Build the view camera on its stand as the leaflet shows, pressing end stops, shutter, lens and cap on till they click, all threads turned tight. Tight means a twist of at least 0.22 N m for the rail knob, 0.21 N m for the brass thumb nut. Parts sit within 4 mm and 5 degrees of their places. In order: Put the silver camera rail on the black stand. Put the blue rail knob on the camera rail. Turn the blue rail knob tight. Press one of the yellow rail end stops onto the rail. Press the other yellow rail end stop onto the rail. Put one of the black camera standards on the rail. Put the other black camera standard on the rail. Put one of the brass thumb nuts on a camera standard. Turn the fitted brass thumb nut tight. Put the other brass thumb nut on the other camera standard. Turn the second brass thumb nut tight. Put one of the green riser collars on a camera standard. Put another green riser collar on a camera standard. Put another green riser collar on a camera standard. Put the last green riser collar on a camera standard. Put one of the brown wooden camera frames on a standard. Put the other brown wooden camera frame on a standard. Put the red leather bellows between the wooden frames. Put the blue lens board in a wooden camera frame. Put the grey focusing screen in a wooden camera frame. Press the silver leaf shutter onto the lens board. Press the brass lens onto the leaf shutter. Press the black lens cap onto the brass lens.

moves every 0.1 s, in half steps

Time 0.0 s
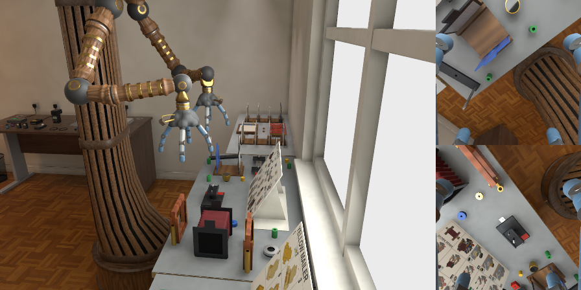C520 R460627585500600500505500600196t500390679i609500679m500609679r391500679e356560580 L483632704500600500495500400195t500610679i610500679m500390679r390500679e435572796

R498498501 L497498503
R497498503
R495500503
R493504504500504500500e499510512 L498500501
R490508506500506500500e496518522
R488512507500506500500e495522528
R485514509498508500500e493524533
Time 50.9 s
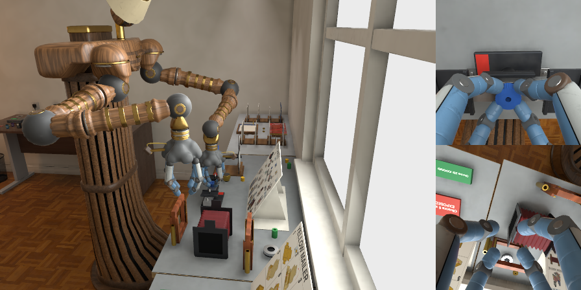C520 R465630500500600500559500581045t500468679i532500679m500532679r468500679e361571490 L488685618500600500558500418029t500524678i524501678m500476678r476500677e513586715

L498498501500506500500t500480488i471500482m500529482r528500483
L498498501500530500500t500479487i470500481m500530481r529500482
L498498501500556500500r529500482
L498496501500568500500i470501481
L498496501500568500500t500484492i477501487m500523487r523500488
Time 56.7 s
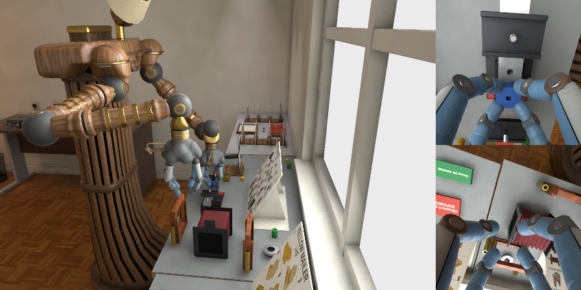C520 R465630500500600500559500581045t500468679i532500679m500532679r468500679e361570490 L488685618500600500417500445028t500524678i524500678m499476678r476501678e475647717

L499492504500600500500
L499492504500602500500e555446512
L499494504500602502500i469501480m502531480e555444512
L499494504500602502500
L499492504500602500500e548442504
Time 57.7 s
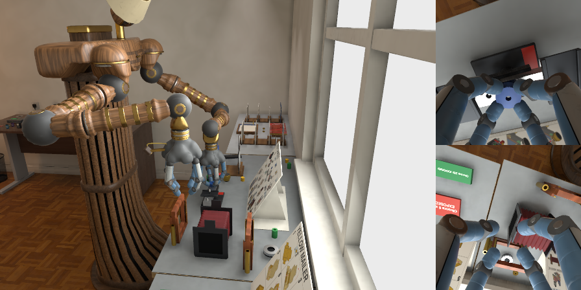C520 R465630500500600500559500581045t500468679i532500679m500532679r468500679e361570490 L487685618501600500477500597028t500524678i524500678m499476678r476501678e499618722

L500492502500600500500e535440492
L500492502500600500500e529444491
L500494502500600500500i469502480m503531480r530499481e525446490
L500492502500600500500
L500492502500600500500
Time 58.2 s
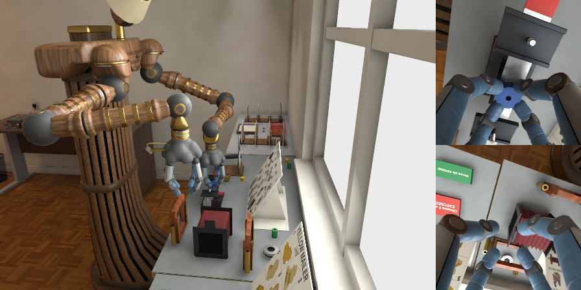C520 R465630500500600500559500581045t500468679i532500679m500532679r468500679e361570490 L488685618500600500566500575028t500524678i524500678m500476678r476500678e507604720

L500492502500600500500
L500492502500600500500e519450484
L500492502500600500500e519448484
L498492501500600500500e516452487
L498492501500598500500e512456485
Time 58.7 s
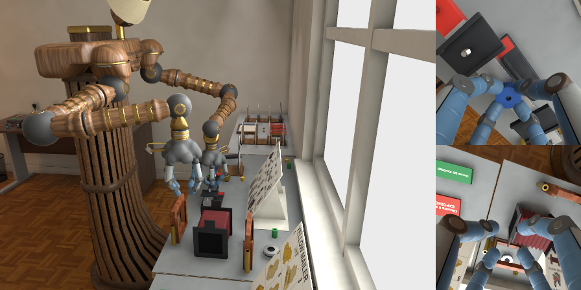C520 R465630500500600500559500581045t500468679i532500679m500532679r468500679e361571490 L488685618500600500599500488028t500524678i524500678m500476678r476500678e512591717

L500494502500596500500e510460486
L498492501498596500500
L498492501498594500500t500481489i473502484m502527484r525499485
L498494501500582500500t500492496i488501494m501512494r511500495e508466485
L498492501500566500500t500501500i500499500m500499500r499500500
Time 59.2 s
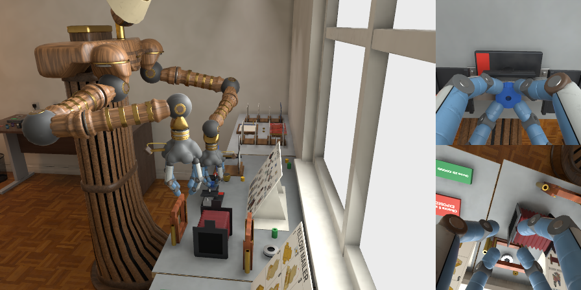C520 R465630500500600500559500581045t500468679i532500679m500532679r468500679e361571490 L488685618500600500555500416029t500524678i524500678m500476678r476500678e514582714

L500492502500542500500t500501500i501500500
Lt500501500i501500500m500499500r499500500
Lt500502499i501501499m500499499r498500499
Lt500505499i504501499m500496499r496500499
L497500503t500505500i506500500m500494500r495500500
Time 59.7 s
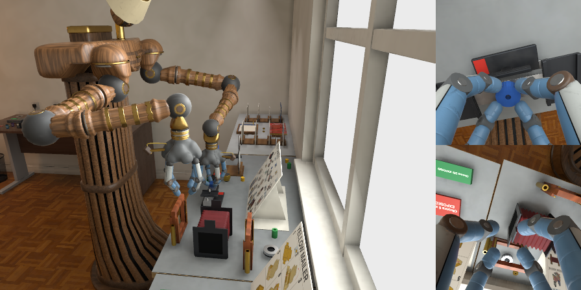C520 R465630500500600500559500581045t500468679i532500679m500532679r468500679e361571490 L488684618500600500538500408036t500528677i527500678m499472678r472500678e514579713

Lt500504501
Lt500502501r497500501
L497502503t500502501
L497504503
hold
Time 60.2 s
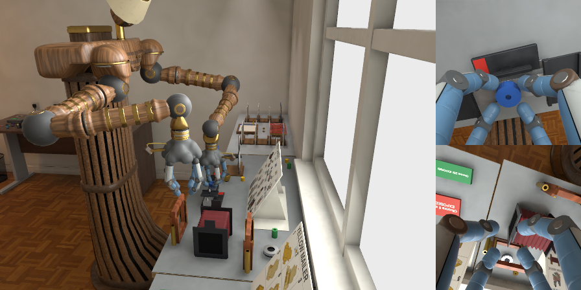C520 R465630500500600500559500581045t500468679i532500679m500532679r468500679e361571490 L487685618500600500538500408046t500532679i532500679m499467679r468500678e514580713

hold
hold
L498498501500460500500
L498496501500420500500e495526505
L499496504500406500500
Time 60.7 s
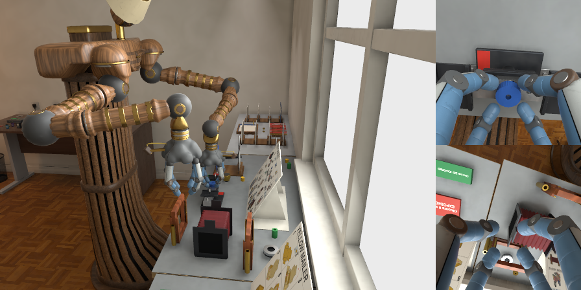C520 R465630500500600500559500581045t500468679i532500679m500532679r468500679e361571490 L487685618500600500571500429046t500533679i532500679m499467679r468500678e514583714

L500496502499404498500
L497498503500404500500e492534508
L498498501500404500500
L500498502500404500500
L500498502500402500500
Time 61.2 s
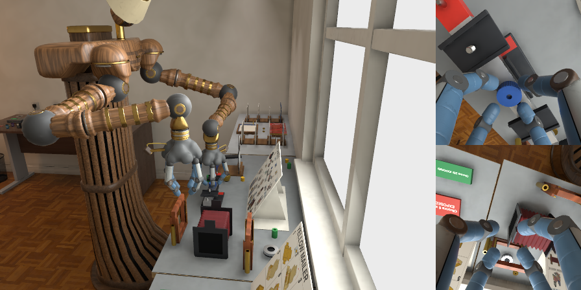C520 R465630500500600500559500581045t500468679i532500679m500532679r468500679e361571490 L488684618500600500599500514046t500533679i532500679m499467679r468500678e511593718

L500498502500400500500e486542507
L498500501500400500500
L498500501500400498500
L498500501500400500500e481546503
L497500503500402500500
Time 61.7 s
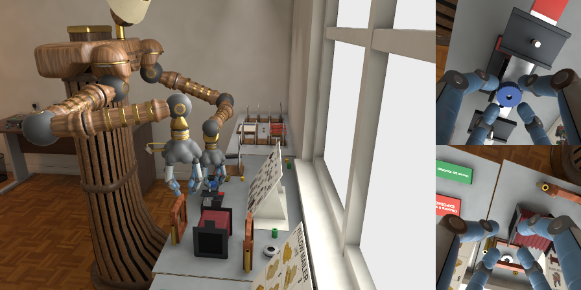C520 R465630500500600500559500581045t500468679i532500679m500532679r468500679e361571490 L487684618500600500545500589046t500533679i532500679m499467679r468500678e506606721

L499498504500402500500
L498498501500400500500
L500500502500400500500e474548497
L500500502500400498500
L500498502500400498500
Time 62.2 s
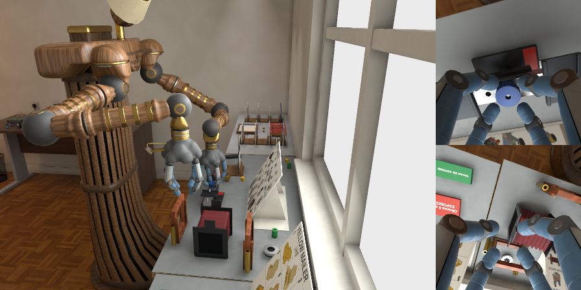C520 R465630500500600500559500581045t500468679i532500679m500532679r468500679e361571490 L488684618500600500453500588046t500533679i532500679m499467679r468500678e499620722

L497500503500400500500e465552493
L497500503500400500500
L498498501500402500500
L498498501500402500500e458550487
L498500501500400498500
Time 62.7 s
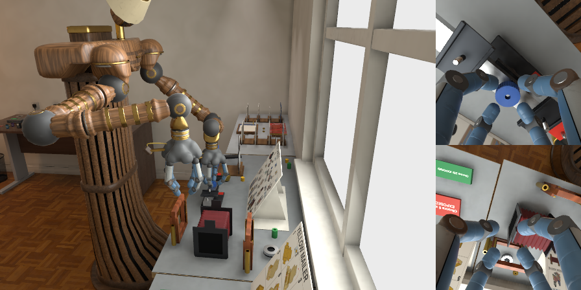C520 R465630500500600500559500581045t500468679i532500679m500532679r468500679e361571490 L488684618499600500401499512046t500533679i532500679m499467679r468500678e487635721

L498502501500400498500e453546482
L498502501500400498500
L499500504500402498500t500499500i499500500m501501500e452544479
L497500503500414500500t500494500i494500500m501506500r506500500e478520488
L498500501500430498500t500488500i489500500m500511500r511500500e514488502
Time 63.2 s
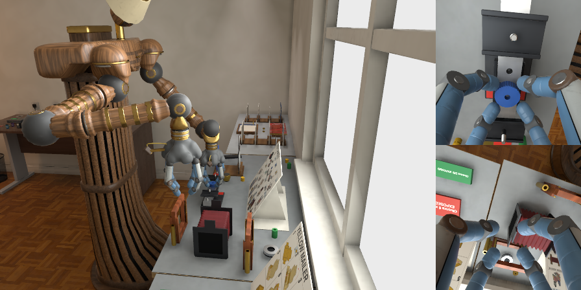C520 R465630500500600500559500581045t500468679i532500679m500532679r468500679e362571490 L487684618499600500428500430040t500529679i530500679m500470679r470500679e475647717

L500500502500456498500t500488500i488500500m500512500r511500500e524480504
Lt500500499i498500499m500502499r501500499
L499500504500498500500t500492493i485500490m500513491r512500491
Lt500482487i473499481m500525482r525500483
Lt500480488i471499481m500527483r527500483
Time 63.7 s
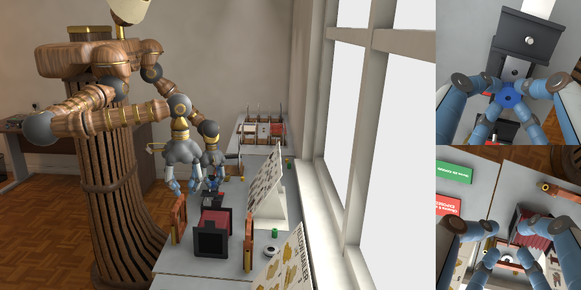C520 R465630500500600500559500581045t500468679i532500679m500532679r468500679e362571490 L487685618500600500438500421030t500525677i525501677m500476677r476500677e478644718

L498494501498532500500t500479488i470499481m500528483r528500483
L498494501500574500500t500480488e541460510
L498494501500596500500
L498494501500602500500i470499481r527501483e555442510
L498494501500602500500
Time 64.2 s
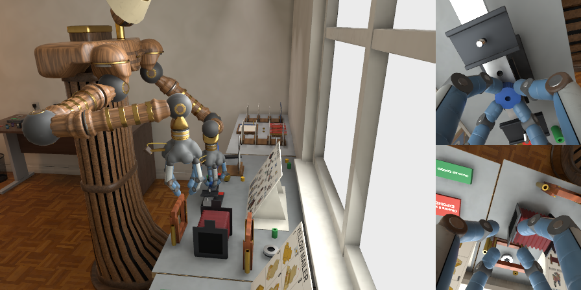C520 R465630500500600500559500581045t500468679i532500679m500532679r468500679e361570490 L487685618501600500401501485029t500524677i525500677m500475677r476500677e487635721

L498494501500602502500e550440507
L498494501500602502500
L498494501500602500500
L498494501500602500500e538442497
L498494501500602502500
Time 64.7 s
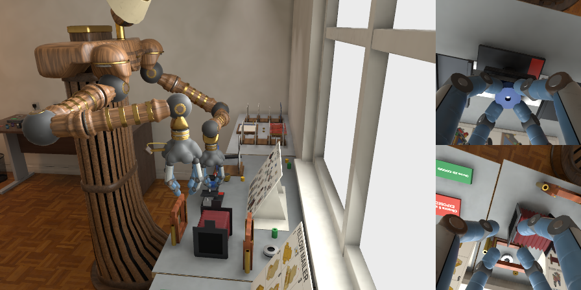C520 R465630500500600500559500581045t500468679i532500679m500532679r468500679e361570490 L488685618501600500433501574029t500524677i525500677m500475677r476500677e499619722

L498494501500602502500
L497494503500602500500e531444491
L497494503500602500500i470498481m500528482r527502483
L496494501502602500500
L495494503502600500500e522448485
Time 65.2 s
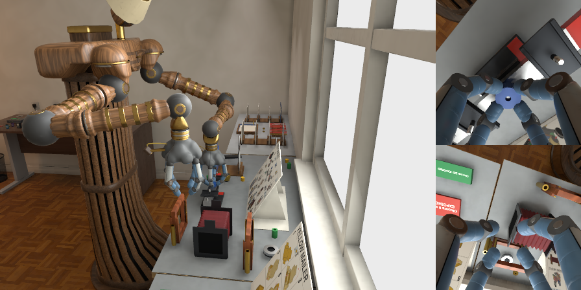C520 R465630500500600500559500581045t500468679i532500679m500532679r468500679e361571490 L488685618500600500524500597029t500525677i525500677m499476677r476501677e507605721

L497494503500598500500
L497494503500598500500
L497494503500598500500e516454486
L497494503500596500500
L497494503500596500500
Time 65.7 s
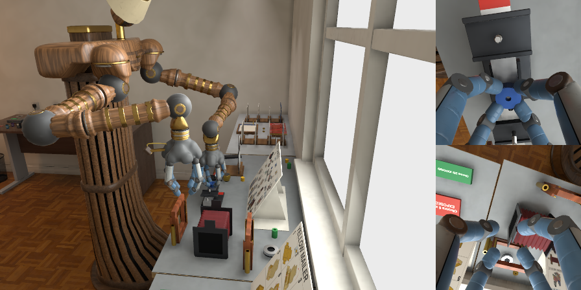C520 R465630500500600500559500581045t500468679i532500679m500532679r468500679e361570490 L488685618500600500592500539029t500525677i525500677m499476677r476501677e511592718

L497494503500598500500e511458482
L497494503500598500500
L497494503500596500500m502527483
L497494503500596500500e507462479
L497494503500598498500
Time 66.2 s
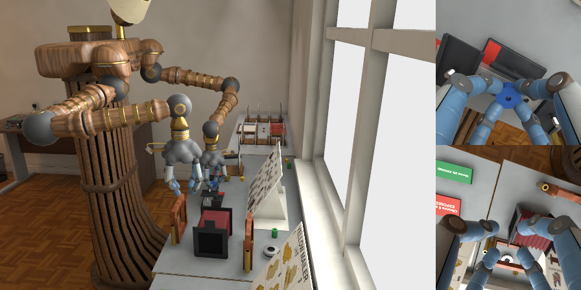C520 R465630500500600500559500581045t500468679i532500679m500532679r468500679e361570490 L488685618500600500586500449029t500525677i525500677m500476677r476501677e514582714

L497494503500598500500
L497494503500594500500t500486492i479499488m501520489r520501489e504468485
L497494503500580500500t500496498i493500497m500506497r506500497
L497494503500560500500t500501500i500499500m500499500r499500500
L500494502500532500500t500501500i501499500r499500500
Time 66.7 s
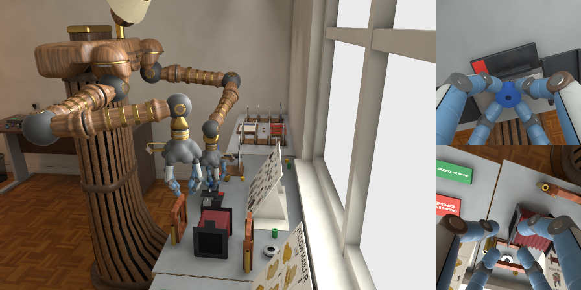C520 R465630500500600500559500581045t500468679i532500679m500532679r468500679e361570490 L487685618500600500530500405033t500527678i527501678m500474677r474501677e515574711

Lt500501500i501499500m500498500r498500500
Lt500501499i501500499m500498499r498500499
L497498503t500502499i501500499
L497498503500490500500m500499500
L498498501500456500500e499514504
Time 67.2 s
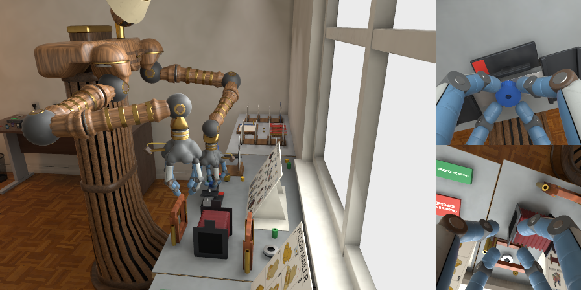C520 R465630500500600500559500581045t500468679i532500679m500532679r468500679e361570490 L487685618500600500536500407038t500529677i529500677m500472677r472501676e515574711

L500498502498420500500i501500500m500499500
L500496502500404500500t500501501i503500501m500497501r497499502e496528507
L500496502500404500500t500502501i503500501r496499502
L498498501500404500500t500502502i503500501m500497502
L498500501500404500500t500502501m500498501e494534509
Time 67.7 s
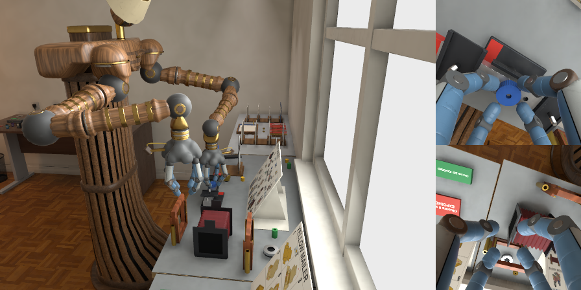C520 R465630500500600500559500581045t500468679i532500679m500532679r468500679e361571490 L487684618499600500596500470043t500532678i532500678m500469678r469500678e514582715

L499500504500404498500m500498501
L500498502500402498500
L498498501500402500500e490540508
L498498501500404500500r499500500
L499500504500404500500e488538507
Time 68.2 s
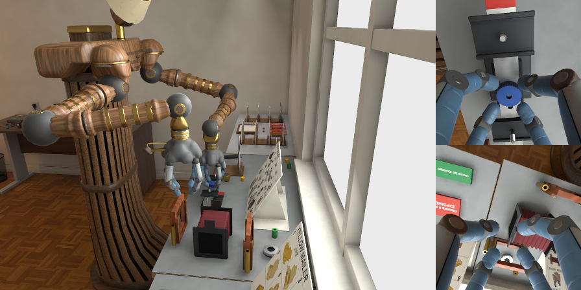C520 R465630500500600500559500581045t500468679i532500679m500532679r468500679e361570490 L487684618500600500581500559045t500532679i532500678m500468679r468500678e511592718

L500500502500404500500
L498500501500404500500
L498500501500400500500e484546506
L497498503500398500500
L500498502500400498500
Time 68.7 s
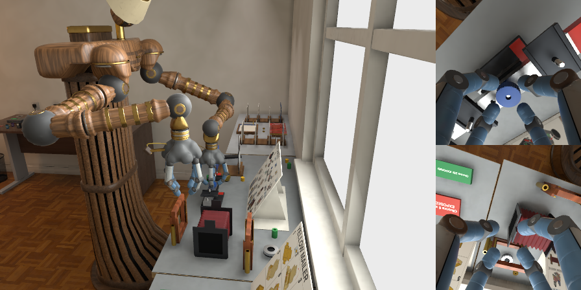C520 R465630500500600500559500581045t500468679i532500679m500532679r468500679e361571490 L487684619500600500499500600045t500532679i532500678m500467679r468500678e507605721

L498500501500400500500e477548502
L498500501500398500500
L500498502500398500500
L497500503500400500500e471550501
L497500503500400498500
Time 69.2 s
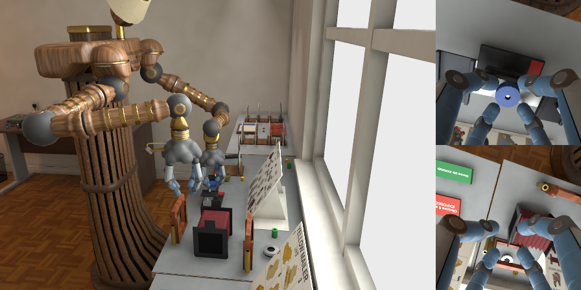C520 R465630500500600500559500581045t500468679i532500679m500532679r468500679e361571490 L487684619499600500417499555045t500532679i532500678m500467679r467500678e499619722

L498498501500398498500
L498500501500398500500e463554492
L500500502500400498500
L500500502500400498500e457550489
L498502501499398498500
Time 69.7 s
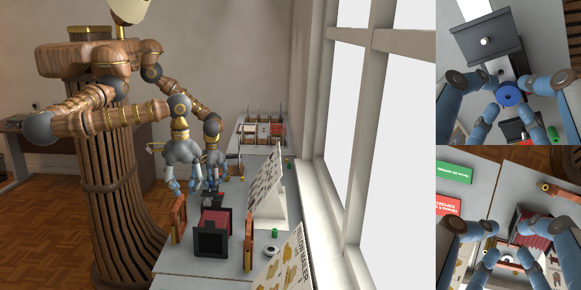C520 R465630500500600500559500581045t500468679i532500679m500532679r468500679e361570490 L488684618500600500408500462045t500532679i532500678m500467679r467500678e488634721

L498502501500408498500t500495500i496500500m500506500r504500500e471530491
L496500501500426500500t500489500i490500500m500511500r510500500e511490497
L500498502500450498500t500488500i489500500m500512500r511500500e526474503
L499498504500478500500t500495500i490500500m500502499r510500500
Lt500495496i494500496m500508495r505500496
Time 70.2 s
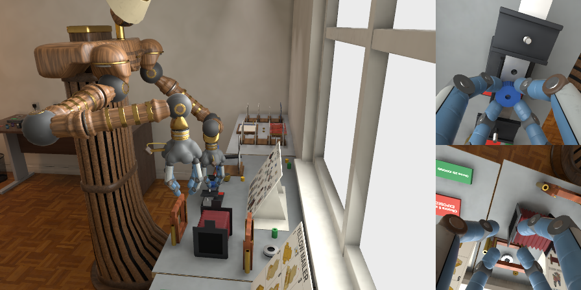C520 R465630500500600500559500581045t500468679i532500679m500532679r468500679e362571490 L487684618500600500437500422033t500526680i526500681m500473680r475500680e487636721

Lt500486491i481500488m500521487r517500489
Lt500478486i469500479m500533480r528500480
L498498501500524500500t500477486i468499479m500533479r530500480e515482500
L498496501500566500500r529500482
L497496503500596500500i469501480m502532480r529499482e545446503
